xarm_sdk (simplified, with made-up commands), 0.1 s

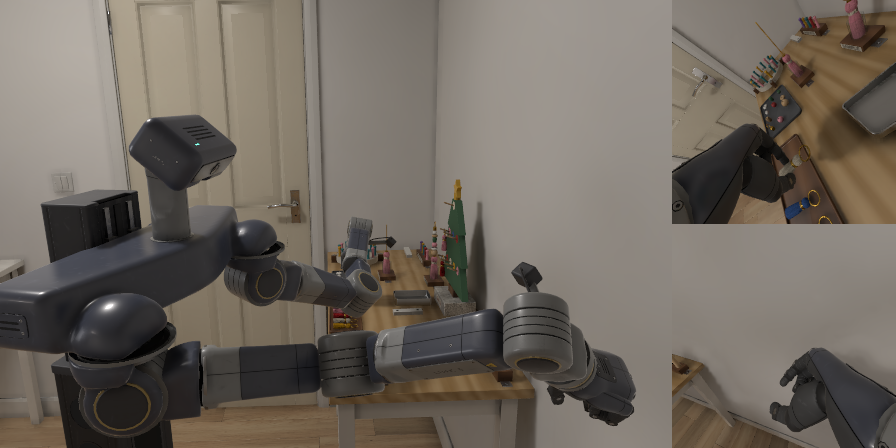R 652 -45 264, -14 55 -82, 97 25 1, 14, tips 15 26 124, 15 67 126, 7 43 75, -10 41 66, -22 39 59. L 164 822 83, -12 -4 -99, 25 -97 0, 4, tips 15 -34 124, 16 -61 125, 6 -44 66, -10 -41 58, -21 -39 53. Base. Camera 495 -721 664, -24 94 -24, 97 24 -2
right.set_servo_cartesian([651.8, -45.0, 263.9, 179.3, -34.7, 105.1])
right.set_gripper_position(128)
right.move_thumb(15.4, 26.0, 124.5)
right.move_index(15.3, 67.5, 125.6)
right.move_middle(6.7, 43.5, 74.6)
right.move_ring(-9.8, 40.7, 65.8)
right.move_little(-21.5, 39.4, 59.5)
left.set_servo_cartesian([164.4, 822.2, 83.3, 179.7, 7.4, 14.2])
left.set_gripper_position(33)
left.move_thumb(15.1, -33.9, 124.2)
left.move_index(15.5, -61.3, 125.0)
left.move_middle(6.3, -43.9, 65.9)
left.move_ring(-9.5, -40.8, 58.1)
left.move_little(-21.1, -39.4, 52.9)
base.move(0.0, 0.0, 0.0)

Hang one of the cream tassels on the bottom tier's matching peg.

right.set_servo_cartesian([652.0, -44.8, 263.7, 179.3, -34.7, 105.1])
right.set_gripper_position(129)
right.move_thumb(15.4, 25.6, 124.5)
right.move_index(14.7, 67.9, 125.5)
right.move_middle(6.6, 43.6, 74.8)
right.move_ring(-9.8, 40.7, 65.9)
right.move_little(-21.3, 39.4, 59.5)
left.set_servo_cartesian([206.9, 831.7, 98.3, 179.6, -6.1, 14.7])
left.set_gripper_position(0)
left.move_thumb(16.0, -42.8, 121.7)
left.move_index(16.4, -54.0, 122.4)
left.move_middle(6.3, -44.4, 63.4)
left.move_ring(-10.1, -41.5, 56.5)
left.move_little(-21.1, -40.4, 51.7)
